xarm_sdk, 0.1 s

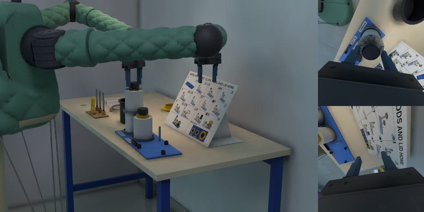R 801 -300 282, 0 0 -100, 95 -32 0, 58. L 603 -19 249, 0 0 -100, 98 18 0, 63. Base. Camera -720 -1828 697, 61 75 -24, 78 -63 0
right.set_servo_cartesian([801.2, -300.0, 282.0, 180.0, 0.0, 71.3])
right.set_gripper_position(450)
left.set_servo_cartesian([602.5, -18.5, 249.2, 180.0, 0.0, 100.2])
left.set_gripper_position(483)
base.move(0.0, 0.0, 0.0)

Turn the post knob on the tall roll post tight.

right.set_servo_cartesian([801.1, -299.8, 282.1, 180.0, 0.0, 71.3])
left.set_servo_cartesian([602.9, -18.8, 248.9, 180.0, -0.1, 117.5])
